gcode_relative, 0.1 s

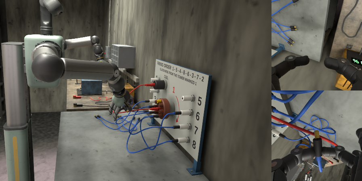R 455 -247 225, 33 63 -71, -84 -14 -52, 8, tips 0 -11 128, 23 78 145, 0 15 130, -23 78 145. L 441 427 257, 21 -33 -92, 0 94 -34, 24, tips 0 22 129, 23 -102 129, 0 -20 131, -23 -101 130. Base. Camera 178 -1388 602, 27 93 -23, 96 -27 6

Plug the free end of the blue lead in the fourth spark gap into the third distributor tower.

T1 G91 G1 X9.1 Y-11.2 Z0.8 A-1.7 B-5.3 C5.0 S0.0
T2 G91 G1 X0.0 Y0.0 Z0.0 A0.0 B0.0 C0.0 S23.6
